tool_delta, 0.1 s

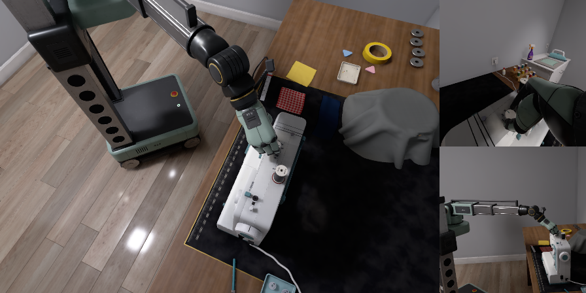R 127 608 334, 45 89 3, 12 -3 -99, 12, tips 16 27 125, 15 65 126, 6 44 74, -10 40 66. Camera 899, -2 88 47, 100 3 0

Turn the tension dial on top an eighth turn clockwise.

R500500501500500500488t499505499i501492498m500500499r500500499
